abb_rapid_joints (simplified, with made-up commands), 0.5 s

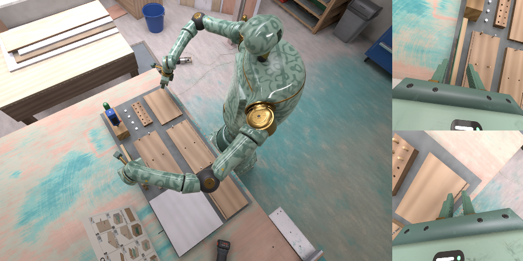R joints 85 40 -103 98 85 -78 92, 519 -205 98, 26 -3 -96, -7 -100 1, 20. L joints 67 48 -51 64 114 -91 -21, 610 356 199, 28 -41 -87, -82 -57 0, 45. Torso joints 371. Base. Camera 336 655 1183, -3 -45 -89, -100 -2 4
T_ROB_R: MoveAbsJ [84.7,40.2,-103.0,97.8,85.4,-78.1,92.3], v10, fine, tool0;
T_ROB_R: g_MoveTo 20.2;
T_ROB_L: MoveAbsJ [67.1,47.9,-51.2,64.5,114.3,-90.6,-21.2], v10, fine, tool0;
T_ROB_L: g_MoveTo 44.6;
Set_torso [370.8];
Set_base [0.0,0.0,0.0];

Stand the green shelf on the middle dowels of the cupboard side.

T_ROB_R: MoveAbsJ [85.4,32.9,-96.4,89.6,99.5,-76.1,53.0], v200, fine, tool0;
T_ROB_L: MoveAbsJ [64.3,46.9,-50.7,62.8,112.5,-87.4,-24.4], v60, fine, tool0;
